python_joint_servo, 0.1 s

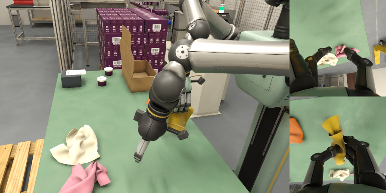R joints 125 4 -112 93 -68 34 90, 496 34 145, 0 1 -100, 2 100 1, 0, tips 0 -2 140, 23 13 147, 0 13 150, -23 13 146. L joints 119 29 -123 70 -66 29 8, 701 244 148, 20 -15 -97, 58 81 0, 31, tips 0 25 145, 23 -103 129, 0 -24 146, -23 -101 131. Torso joints 654. Base. Camera 836 689 587, -26 -84 -48, -96 27 4
right.servo_j([2.187, 0.066, -1.949, 1.630, -1.193, 0.591, 1.578])
right.gripper.move(0.000)
right.move_thumb(0.000, -0.002, 0.140)
right.move_index(0.023, 0.013, 0.147)
right.move_middle(0.000, 0.013, 0.150)
right.move_ring(-0.023, 0.013, 0.146)
left.servo_j([2.080, 0.507, -2.152, 1.214, -1.145, 0.503, 0.135])
left.gripper.move(0.031)
left.move_thumb(0.000, 0.025, 0.145)
left.move_index(0.023, -0.103, 0.129)
left.move_middle(0.000, -0.024, 0.146)
left.move_ring(-0.023, -0.101, 0.131)
torso.move(0.654)
base.move(0.000, 0.000, 0.000)

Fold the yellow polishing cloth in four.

right.move_thumb(0.000, 0.014, 0.130)
right.move_middle(0.000, -0.012, 0.139)
left.move_ring(-0.023, -0.102, 0.129)
